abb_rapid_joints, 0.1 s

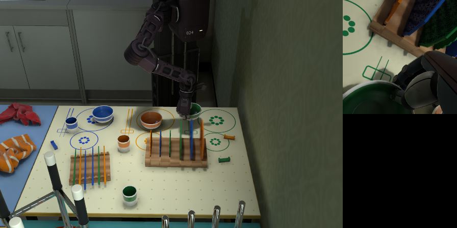R joints 80 47 -120 116 50 -69 124, 396 -170 79, -27 23 -93, 71 -60 -36, 0, tips 13 34 104, 20 44 104, 5 43 105, -8 34 51, -18 33 46. Torso joints 722. Base. Camera 1647 -835 1177, -72 33 -61, 42 91 1
MoveAbsJ [79.7,47.1,-119.5,116.0,49.6,-69.4,124.1], vmax, fine, tool0;
g_MoveTo 0.0;
Set_thumb [13.3,34.1,103.8];
Set_index [20.0,43.7,104.5];
Set_middle [5.1,43.3,105.1];
Set_ring [-8.0,33.6,50.6];
Set_little [-17.6,33.1,45.8];
Set_torso [721.8];
Set_base [0.0,0.0,0.0];

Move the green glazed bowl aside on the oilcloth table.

MoveAbsJ [80.0,47.1,-119.4,116.0,49.9,-69.4,123.5], vmax, fine, tool0;
g_MoveTo 0.6;
Set_thumb [19.3,73.0,75.9];
Set_index [15.2,24.7,93.5];
Set_middle [2.9,22.4,90.0];
Set_ring [-8.0,33.6,49.3];
Set_little [-17.6,33.1,43.8];
Set_base [-0.1,-0.2,0.0];
